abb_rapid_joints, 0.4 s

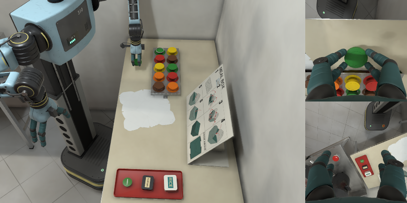R joints 85 114 -72 139 101 -97 -64, 269 -393 373, 0 0 -100, 0 100 0, 112, tips 19 -66 131, 19 66 131, -19 66 131, -19 -66 131. L joints 21 92 -85 130 40 -45 -7, 196 348 68, 0 0 -100, -40 92 0, 41, tips 19 28 131, 19 -29 131, -19 -30 131, -19 30 131. Torso joints 896. Base. Camera 814 -712 1134, -28 58 -76, 90 44 0
T_ROB_R: MoveAbsJ [85.0,113.9,-72.3,138.6,101.2,-97.2,-64.3], vmax, fine, tool0;
T_ROB_R: g_MoveTo 111.7;
T_ROB_R: Set_thumb [18.6,-65.9,131.1];
T_ROB_R: Set_index [18.6,65.7,131.2];
T_ROB_R: Set_middle [-18.6,65.7,131.2];
T_ROB_R: Set_ring [-18.6,-65.7,131.2];
T_ROB_L: MoveAbsJ [21.5,92.4,-84.5,129.8,40.0,-44.7,-6.8], vmax, fine, tool0;
T_ROB_L: g_MoveTo 41.3;
T_ROB_L: Set_thumb [19.0,28.5,130.9];
T_ROB_L: Set_index [18.6,-29.0,130.7];
T_ROB_L: Set_middle [-18.6,-29.6,130.8];
T_ROB_L: Set_ring [-18.6,29.5,131.0];
Set_torso [895.8];
Set_base [0.0,0.0,0.0];

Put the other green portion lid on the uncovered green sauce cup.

T_ROB_R: MoveAbsJ [85.1,113.9,-72.0,138.5,101.4,-97.5,-64.3], vmax, fine, tool0;
T_ROB_L: MoveAbsJ [29.9,98.4,-85.0,114.9,68.6,-37.8,-38.8], vmax, fine, tool0;
T_ROB_L: g_MoveTo 26.3;
T_ROB_L: Set_thumb [18.9,24.8,130.2];
T_ROB_L: Set_index [18.6,-23.2,129.5];
T_ROB_L: Set_middle [-18.6,-23.1,129.5];
T_ROB_L: Set_ring [-18.6,22.9,130.2];
Set_torso [894.3];
Set_base [-0.1,0.0,0.0];
